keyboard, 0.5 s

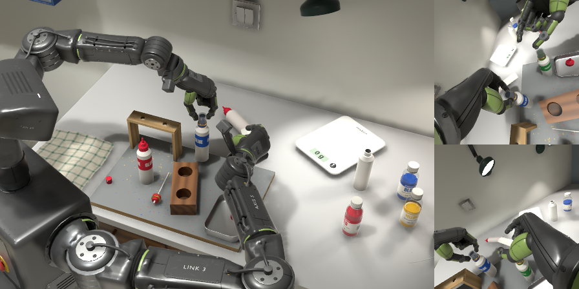R 59 966 1108, -35 45 82, 89 -11 44, 23, tips 15 20 124, 15 74 126, 6 44 74, -10 40 66, -22 39 59. L -37 1001 1216, 0 100 0, -99 0 -15, 7, tips 15 -32 124, 15 -64 125, 6 -45 62, -10 -42 56, -22 -42 51. Base. Camera 1187, 0 67 74, 100 0 0

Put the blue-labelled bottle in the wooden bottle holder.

L> a11 r26 s15 x7
